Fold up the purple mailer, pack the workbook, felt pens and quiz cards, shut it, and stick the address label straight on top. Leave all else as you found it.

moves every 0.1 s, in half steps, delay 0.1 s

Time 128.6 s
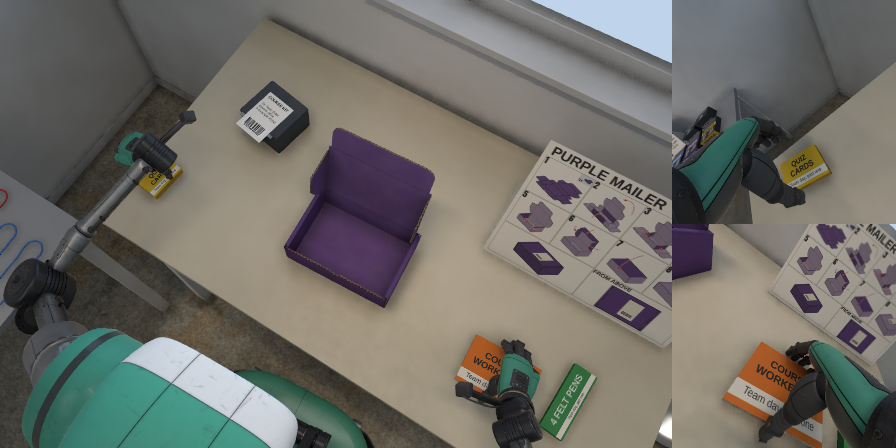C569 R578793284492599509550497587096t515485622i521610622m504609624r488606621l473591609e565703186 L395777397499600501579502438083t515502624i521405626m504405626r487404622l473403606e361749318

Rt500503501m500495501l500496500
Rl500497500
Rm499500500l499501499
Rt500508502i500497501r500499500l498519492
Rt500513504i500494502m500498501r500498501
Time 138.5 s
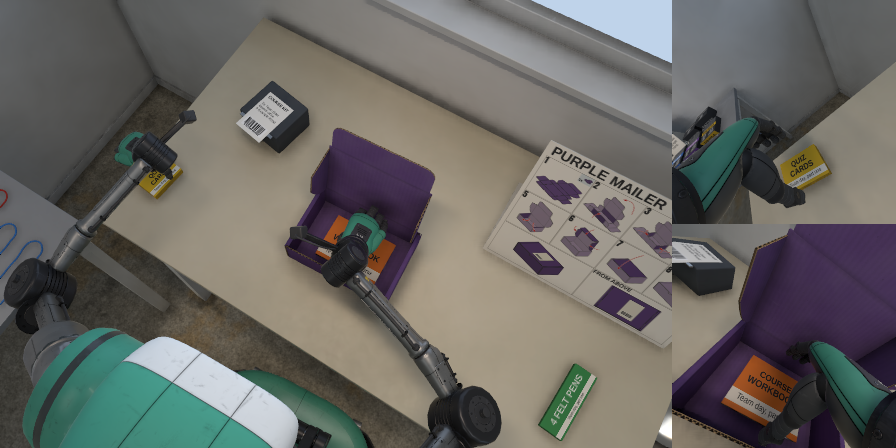C569 R506774350490599507548499588096t515482620i521611621m504612622r487611619l472609599e551749260 L395777397499600501579502438083t515502624i521405626m504405626r487404622l473403606e361749318

R520462414498470498500e555480431
R535474404498466498500e560480409
R551488406495464497500e561474390
R564494412496464499500
R577500420496464499500
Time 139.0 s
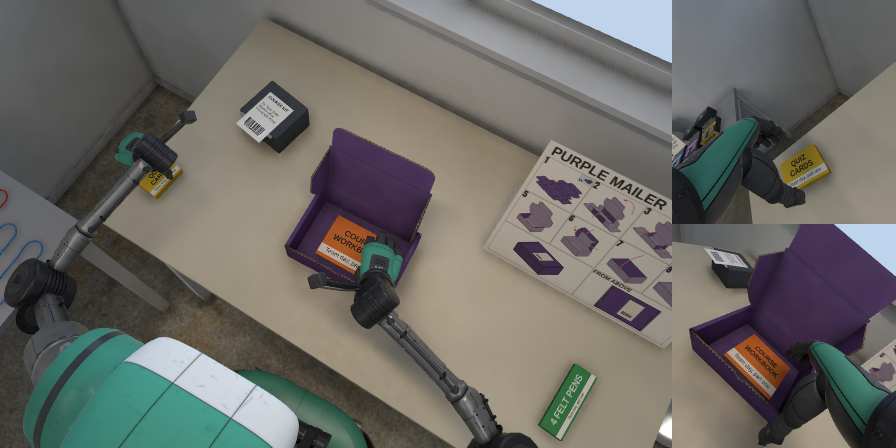C569 R513767328491600503523499597096t515482620i521611621m504612622r487611619l472609599e564743243 L395777397499600501579502438083t515502624i521405626m504405626r487404622l473403606e361749318

R584504427496466499500
R592508436496468499500
R597510442494470499500
R599512445494470501500
R599514447496472501500
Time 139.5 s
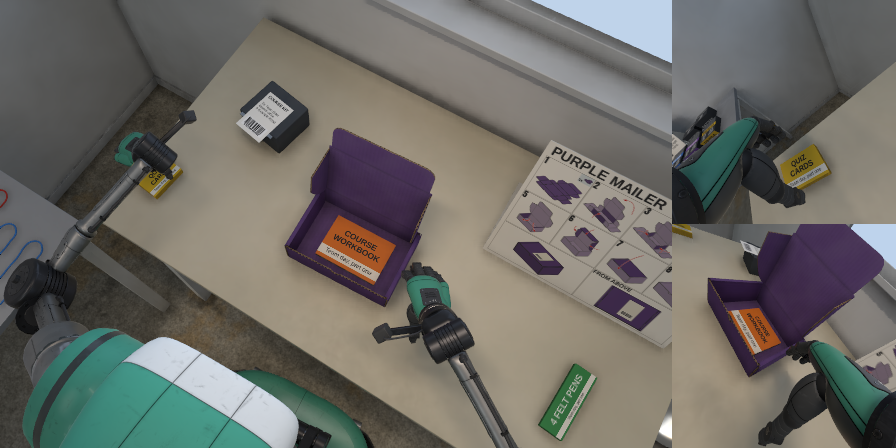C569 R535768311492600497494503600096t515482620i521611621m504612622r487611619l472609599e572729213 L395777397499600501579502438083t515502624i521405626m504405626r487404622l473403606e360749318

R600516451498472500500
R600516453498472502500
R603516455496472503500
R603516455498472502500
R600514453501472504500
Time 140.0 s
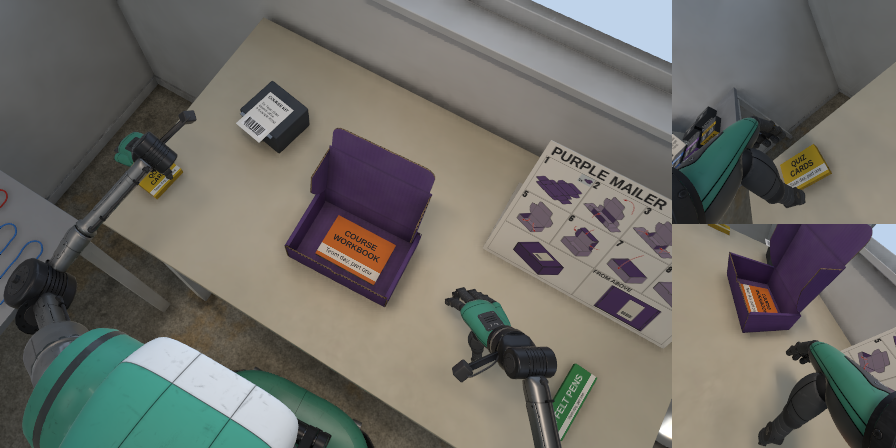C569 R563772299491599493468504595096t515482620i521611621m504612622r487611619l472609599e571717197 L395777397499600501579502438083t515502624i521405626m504405626r487404622l473403606e360749318

R598514450501470504500
R598512448503468504500
R595510444503466504500
R592508440506466501500
R590506437508464499500
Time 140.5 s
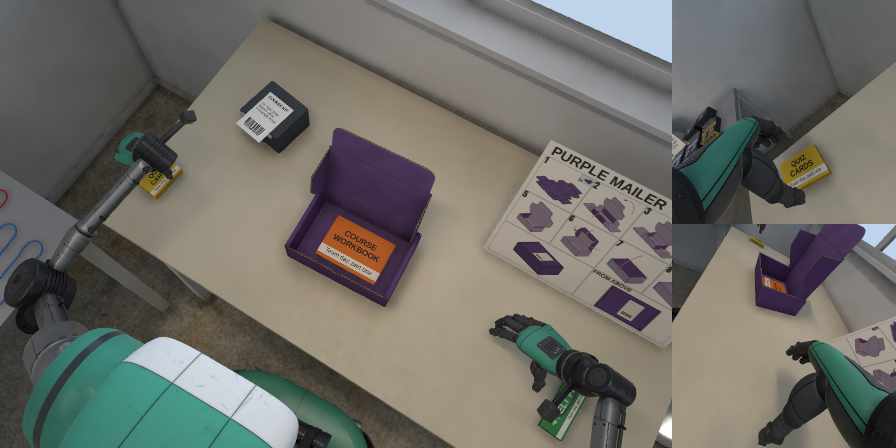C569 R586774287489599493446500584096t515482620i521611621m504612622r487611619l472609599e571718197 L395777397499600501579502438083t515502624i521405626m504405626r487404622l473403606e361749318

R590506435507464495500
R590506437507464493500
R590510440506466489500e507522537
R584512450506470487500e508516541
R552508470503482490500
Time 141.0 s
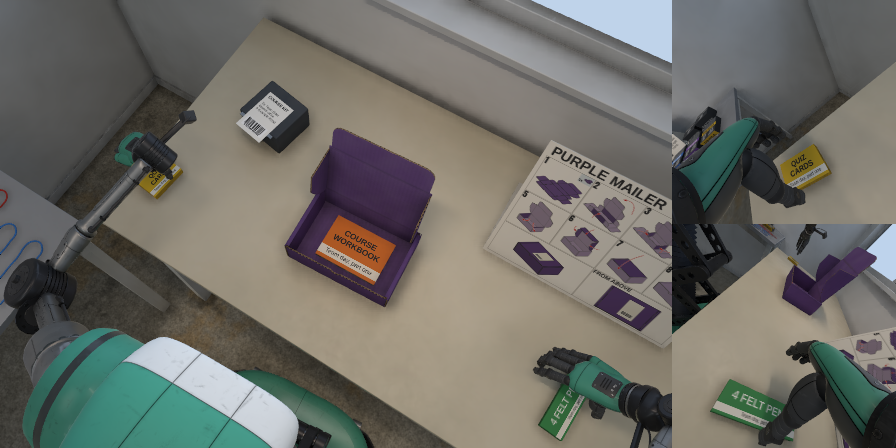C569 R609776272496600500423496564096t515482620i521611621m504612622r487611619l472609599e572723203 L395777397499600501579502438083t515502624i521405626m504405626r487404622l473403606e361749318

R519502489
hold
hold
R500502500t500502500i500499500r500501500l500498501 L500502500i500499500r500501500l500502502
R500516500t500507503i500494503m500494503r500495503l500492505 L498516498t500499500r500503500
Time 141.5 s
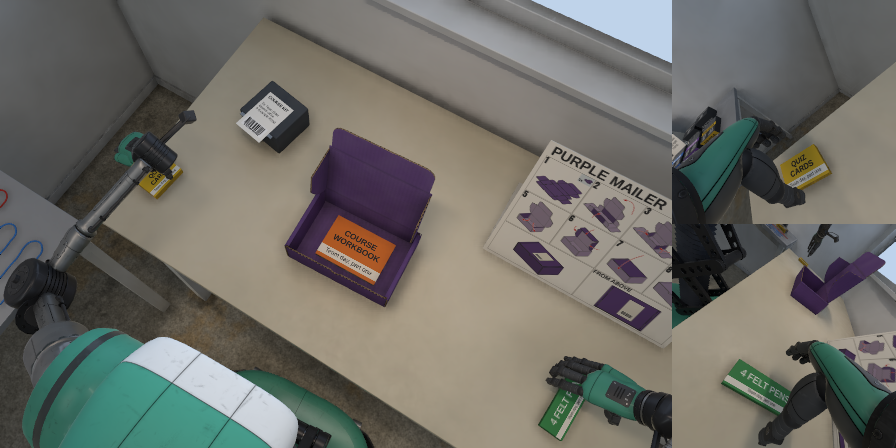C569 R614777270499600501420498560096t515482620i521611621m504612622r487611619l472609599e572724207 L395777397499600501579502438083t515502624i521405626m504405626r487404622l473403606e361749318

R500530500t500512504i500489504m500489503r500489503l500489507 L495530497t501491501i500503500m500502500
R498538500i500489503m500489502r500488502 L495540497t500498500i500501500
R500536500t500508502i500491502m500490501r500489501 L495540497t500496500i500501500m500501499r500501500
R500534500i500494500r500495500l500495502 L495538497t500487500i499507501m500504500
R500532498t500502500i500494500m500494500r500495500l500498501 L498534498t500499500i499500500m499500500
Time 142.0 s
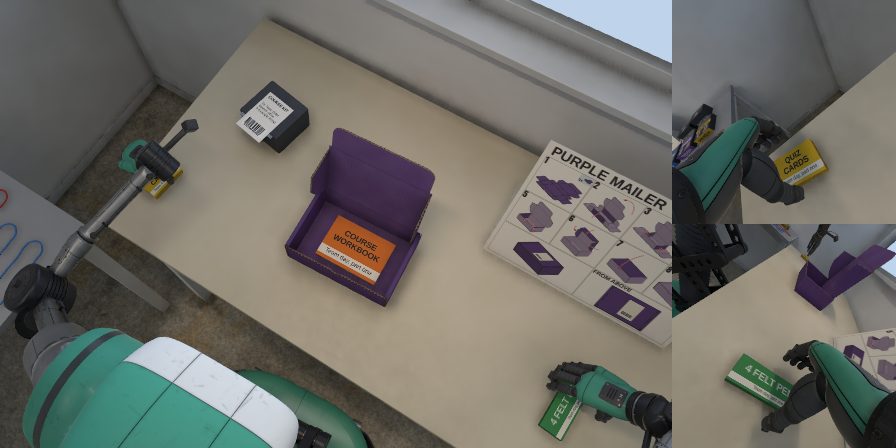C569 R614785270499600501420499560087t515496625i521597625m504597625r488597622l472597606e572726208 L394786396499600501579502438073t515495625i521407626m504407625r487407621l473406607e360751315

R498528498t500502500m500495500r500495500l500498501 L500532500t500492500i500505500m500504500
R500526500t500504500i500497500m500495500l500498501 L500528500t500508499i500498499m500499500
R500518500t500504500 L500522500
R500512500t500504500l500498501 L500516500
R500508500t500501500i500498500 L500510500
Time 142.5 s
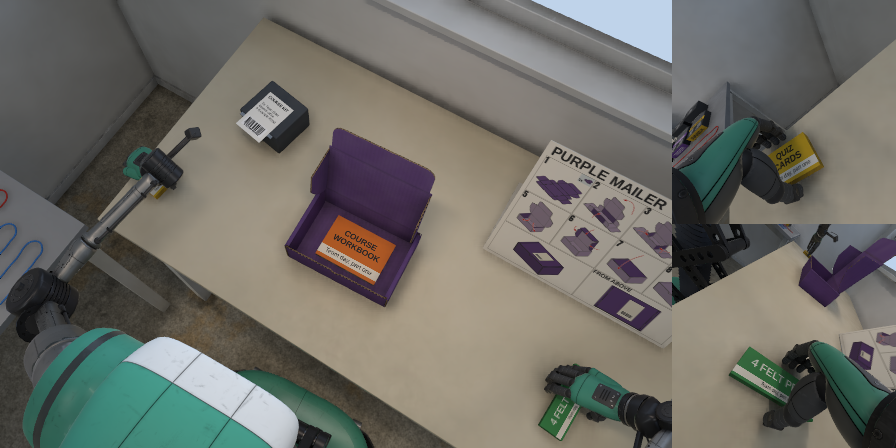C569 R614791270499600501420499560077t515500625i521592625m504591625r488592622l472594607e572728209 L394792396499600501579502438074t515497624i521408625m504408625r487407621l473406607e360753314

R500508500t500506501i500496501m500498500 L500508500
Rt500501500i500499500m500499500
Ri501501500m500501500
Rt500501500i501500500m500499500
Rt500506500i500497500m500498500
Rt500509500i500495500m500497500
Rt500514500i500493500m500495500r500492500l500493501 Lt500493500i500505500m500505500r500505500l500510502
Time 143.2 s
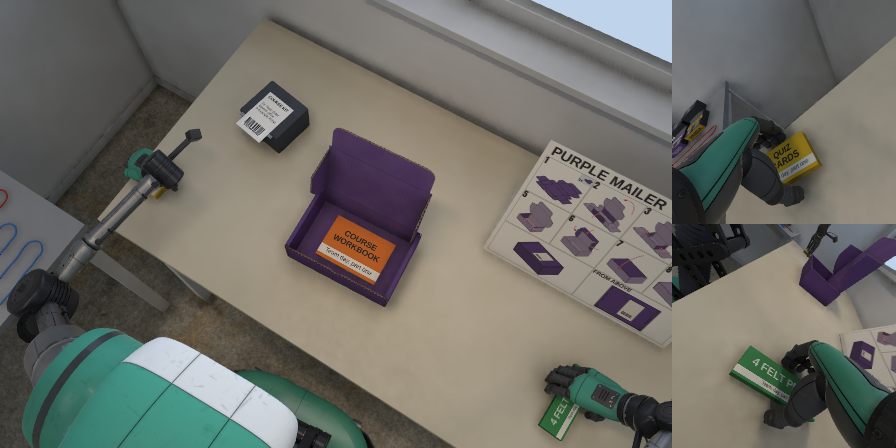C569 R614791270499600501420499560073t515502625i521589626m504591625r488592622l472593608e572729209 L394793396499600501579502438076t515498624i521408625m504407625r488407621l473406607e360753314

R500502500t501518500i500490500m500493500r500491500l500492501
Rt501518499i500490500m500492500r500490500l500491501 Li500505500m500505500r500505500l500509501
R498502500t501516498i500490499m500492500r500492500l500493500 Lt500494500i500505500m500505500r500505500l500506500
Rt501515497i500489498m500490499r500490500l500491500 Lt500494500i500505500m500505500r500505500l500505500
R498500500t501514497i499487498m500491499r500491500l500492500 Li500505500m500505500r500505500l500506500
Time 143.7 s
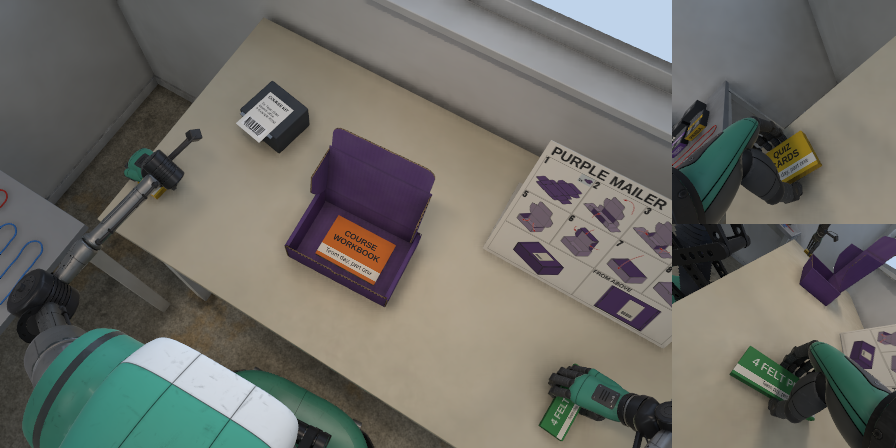C569 R614791269499600501420499560047t515518624i521579625m504580625r488580622l473581609e572729209 L394793396499600501579501438063t515492624i521415625m504414625r488414621l473418609e360753314

Rt501515497r500498499l500494500 Lt500494500i500505500m500505500r500505500l500506500
R500500500t501517497r500498499 Li500505500m500505500r500505500l500505500
Ri500490499m500496500l500498500 Lt500499500i500501500m500505500r500505500l500505500
Rt500517497r500499500 Lt500494500i500501500m500501500r500505500l500497500
R500502500 Lt501486499i500505499m500501499r500501500
